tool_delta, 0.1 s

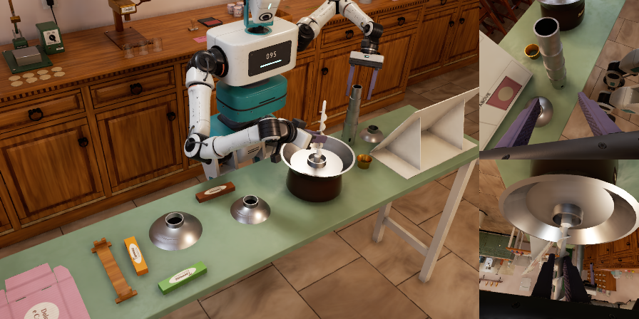R 269 803 1226, 70 46 55, -62 0 78, 17. L 483 845 1603, -19 87 -46, -93 0 38, 74. Base. Camera 1017, 0 59 81, 100 0 0

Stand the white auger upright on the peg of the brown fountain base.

R501500501500500500532 L500500500 B500500500
